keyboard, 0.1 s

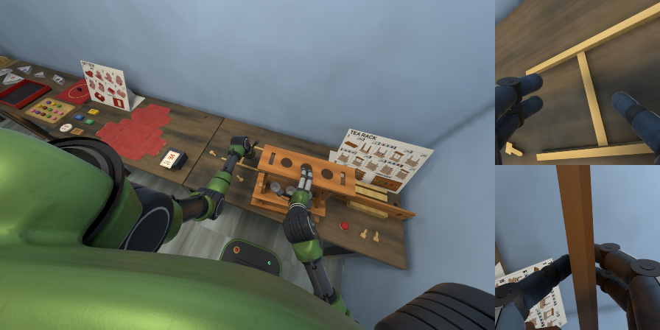R 225 574 303, 34 -5 94, 2 -100 -7, 2, tips 0 -10 144, 12 9 146, -12 9 146. L -2 854 623, -4 74 67, 64 54 -55, 63, tips 0 41 145, 12 -40 147, -12 -40 147. Base. Camera 1720, 0 86 51, 100 0 0

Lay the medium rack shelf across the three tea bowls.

R> f7 x2
